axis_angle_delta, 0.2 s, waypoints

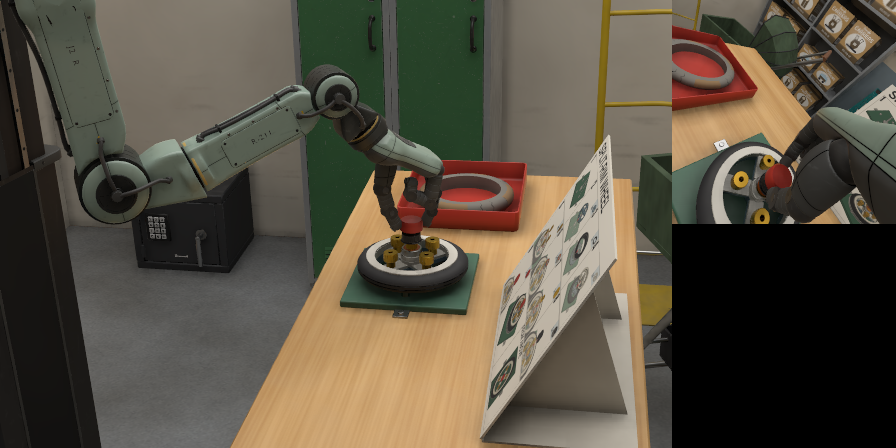R 430 354 116, 0 0 -100, 77 64 0, 17, tips 20 32 148, 20 82 150, 8 54 75, -13 51 67. Camera 1049 -1080 804, -42 81 -41, 89 45 -5

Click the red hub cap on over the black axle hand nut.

position: 0.0 0.0 -0.6; rotation: -0.44 0.57 -0.70 0.4; gripper: 0.1; thumb: 0.1 1.5 -0.4; index: 0.2 -1.5 -0.4; middle: 0.0 -0.1 0.1; ring: 0.0 -0.1 0.1
